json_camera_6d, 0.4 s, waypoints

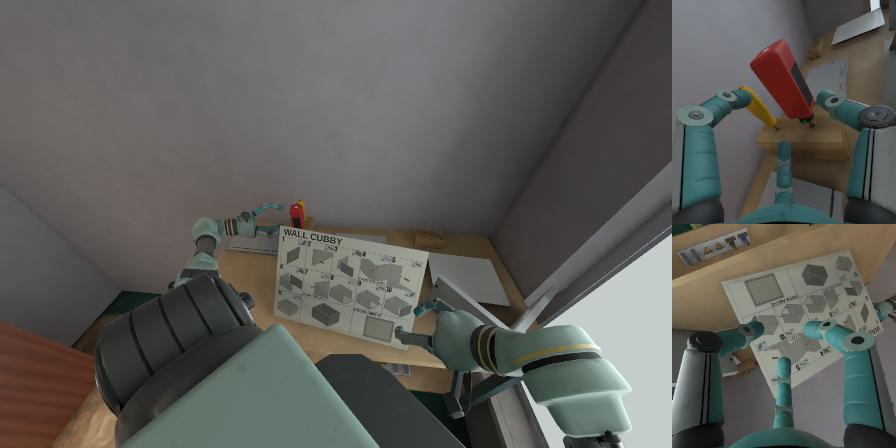R 163 215 459, -35 25 90, -54 -84 3, 50, tips 0 -33 147, 28 17 146, -28 17 146. L -204 -9 826, 93 -13 34, 35 62 -71, 80, tips 0 48 147, 41 -24 147, -41 -24 147. Base. Head 46 41. Camera 1505, 0 -75 -66
{"right": {"position": [0.163, 0.215, 0.459], "rotation": [-0.768, 0.475, -0.429, -0.536, -0.844, 0.026], "gripper": 0.050, "thumb": [0.000, -0.033, 0.147], "index": [0.028, 0.017, 0.146], "middle": [-0.028, 0.017, 0.146]}, "left": {"position": [-0.204, -0.009, 0.826], "rotation": [0.122, -0.776, -0.619, 0.345, 0.618, -0.707], "gripper": 0.080, "thumb": [0.000, 0.048, 0.147], "index": [0.041, -0.024, 0.147], "middle": [-0.041, -0.024, 0.147]}, "base": [0.000, 0.000, 0.000], "head": [0.800, 0.717]}

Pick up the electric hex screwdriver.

{"right": {"position": [0.163, 0.214, 0.459], "rotation": [-0.768, 0.475, -0.429, -0.536, -0.844, 0.025], "gripper": 0.050, "thumb": [0.000, -0.033, 0.147], "index": [0.028, 0.017, 0.146], "middle": [-0.028, 0.017, 0.146]}, "left": {"position": [-0.147, -0.018, 0.845], "rotation": [0.124, -0.771, -0.625, 0.337, 0.625, -0.704], "gripper": 0.080, "thumb": [0.000, 0.048, 0.147], "index": [0.041, -0.024, 0.147], "middle": [-0.042, -0.024, 0.147]}, "base": [0.000, 0.000, 0.000], "head": [0.800, 0.717]}
